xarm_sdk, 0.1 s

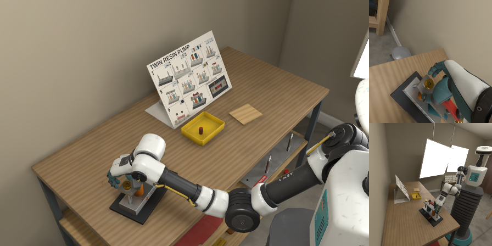R 611 -189 139, -3 -13 -99, 100 2 -3, 56, tips 15 11 124, 24 82 126, 6 82 125, -10 40 66, -21 39 60. Base. Camera 255 481 1061, 18 -73 -66, -97 -24 0
arm.set_servo_cartesian([611.4, -189.1, 139.2, -178.1, 7.6, 91.4])
arm.set_gripper_position(494)
arm.move_thumb(15.1, 11.1, 124.5)
arm.move_index(23.7, 81.8, 125.7)
arm.move_middle(6.3, 81.9, 125.3)
arm.move_ring(-9.8, 40.2, 65.7)
arm.move_little(-21.1, 38.7, 59.9)
base.move(0.0, 0.0, 0.0)

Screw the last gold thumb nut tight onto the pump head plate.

arm.set_servo_cartesian([620.5, -190.1, 139.6, -178.0, 7.6, 91.4])
arm.set_gripper_position(492)
arm.move_thumb(15.4, 10.9, 124.6)
arm.move_ring(-9.9, 40.2, 65.7)
arm.move_little(-20.8, 38.6, 59.9)
base.move(-0.1, 0.0, 0.0)
